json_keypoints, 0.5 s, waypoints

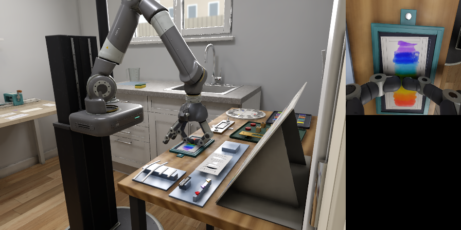R 452 93 11, 0 0 -100, -100 -1 0, 0, tips 0 -16 154, 30 113 166, 0 8 156, -30 113 166. Camera 864 -718 379, -51 82 -26, 85 52 -2
{"arm": {"points": [451.8, 93.8, 130.9, 462.5, 93.3, 10.9, 442.0, 93.2, 10.8], "thumb": [0.0, -16.1, 153.7], "index": [30.3, 113.3, 166.1], "middle": [0.0, 7.7, 155.6], "ring": [-30.3, 113.3, 166.1]}}

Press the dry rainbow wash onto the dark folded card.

{"arm": {"points": [450.7, 93.2, 141.8, 465.9, 92.5, 21.8, 435.1, 92.2, 21.8], "thumb": [0.0, -19.2, 157.2], "index": [30.3, 116.1, 163.6], "middle": [0.0, 16.1, 159.1], "ring": [-30.3, 116.1, 163.6]}}
